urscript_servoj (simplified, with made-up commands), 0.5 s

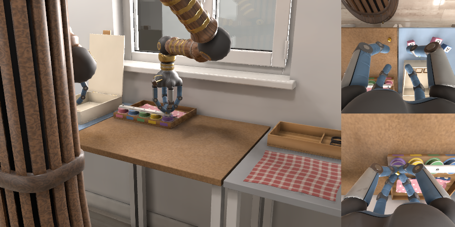R joints 27 47 -88 83 47 -86 11, 649 -29 83, 0 0 -100, 71 71 0, 10, tips 0 -15 177, 15 -1 177, 0 14 177, -14 -1 177. L joints -92 42 130 136 -31 -104 -100, 358 286 149, 0 0 -100, -71 70 0, 70, tips 0 45 179, 45 0 178, 0 -45 179, -45 0 179. Torso joints 503. Base. Camera -700 -824 560, 82 48 -30, 50 -87 0
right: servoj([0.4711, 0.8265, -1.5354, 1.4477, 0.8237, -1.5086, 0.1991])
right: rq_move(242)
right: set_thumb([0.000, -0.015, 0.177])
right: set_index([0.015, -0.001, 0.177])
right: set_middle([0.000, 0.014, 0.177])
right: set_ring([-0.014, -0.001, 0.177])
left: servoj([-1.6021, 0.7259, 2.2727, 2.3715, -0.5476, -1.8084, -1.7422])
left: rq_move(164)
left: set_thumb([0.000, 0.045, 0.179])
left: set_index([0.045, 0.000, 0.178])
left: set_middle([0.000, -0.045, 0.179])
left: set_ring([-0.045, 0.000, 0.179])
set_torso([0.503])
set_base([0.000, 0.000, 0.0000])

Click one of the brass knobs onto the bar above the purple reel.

right: servoj([0.4630, 0.8170, -1.5371, 1.4187, 0.8190, -1.4901, 0.1869])
right: rq_move(255)
right: set_thumb([0.000, 0.007, 0.161])
right: set_index([-0.017, 0.000, 0.152])
right: set_middle([0.000, -0.019, 0.152])
right: set_ring([0.019, 0.000, 0.152])
left: servoj([-1.5982, 0.7224, 2.2645, 2.3678, -0.5516, -1.8123, -1.7390])
left: set_index([0.044, 0.000, 0.178])
left: set_middle([0.000, -0.045, 0.178])
set_torso([0.502])
set_base([0.000, 0.000, 0.0001])
